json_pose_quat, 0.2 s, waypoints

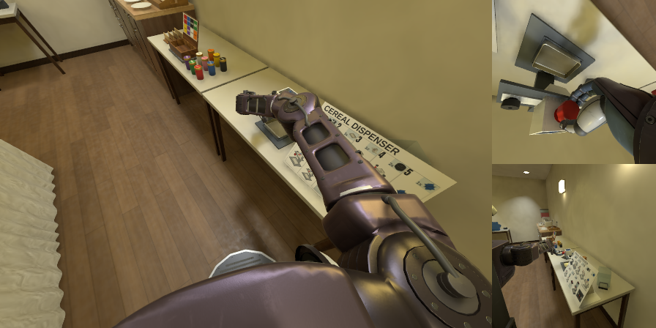R 692 -298 194, 32 -95 1, 48 15 -87, 32, tips 14 15 104, 21 60 105, 5 60 105, -9 36 47, -18 35 43. Base. Camera 121 -20 641, 54 -14 -83, -25 -97 0
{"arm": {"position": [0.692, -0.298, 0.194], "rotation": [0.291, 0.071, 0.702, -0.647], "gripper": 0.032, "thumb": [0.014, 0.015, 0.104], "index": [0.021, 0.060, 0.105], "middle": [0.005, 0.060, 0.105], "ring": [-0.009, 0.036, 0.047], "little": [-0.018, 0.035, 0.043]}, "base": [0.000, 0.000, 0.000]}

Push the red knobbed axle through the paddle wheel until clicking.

{"arm": {"position": [0.693, -0.300, 0.194], "rotation": [0.290, 0.072, 0.701, -0.647], "gripper": 0.018, "thumb": [0.017, 0.052, 0.090], "index": [0.018, 0.041, 0.099], "middle": [0.004, 0.041, 0.096], "little": [-0.018, 0.034, 0.043]}}
